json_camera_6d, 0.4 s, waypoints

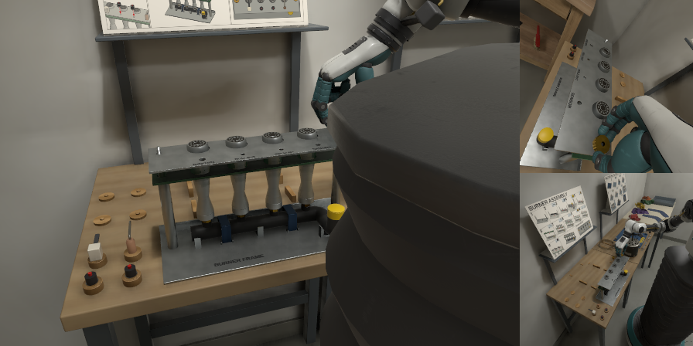R 137 -85 627, 2 90 44, -100 -1 5, 20, tips 15 29 124, 23 64 124, 7 62 125, -10 40 65, -21 39 59. Base. Camera 393, -2 -90 -44
{"arm": {"position": [0.137, -0.085, 0.627], "rotation": [-0.051, 0.438, -0.898, -0.998, -0.005, 0.055], "gripper": 0.020, "thumb": [0.015, 0.029, 0.124], "index": [0.023, 0.064, 0.124], "middle": [0.007, 0.062, 0.125], "ring": [-0.010, 0.040, 0.065], "little": [-0.021, 0.039, 0.059]}, "base": [0.000, 0.000, 0.000]}

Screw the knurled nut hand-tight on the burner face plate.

{"arm": {"position": [0.137, -0.085, 0.626], "rotation": [-0.155, 0.434, -0.888, -0.988, -0.053, 0.147], "gripper": 0.004, "thumb": [0.017, 0.050, 0.117], "index": [0.022, 0.057, 0.122], "middle": [0.006, 0.049, 0.120], "ring": [-0.010, 0.040, 0.060], "little": [-0.020, 0.039, 0.056]}, "base": [0.000, 0.000, 0.000]}
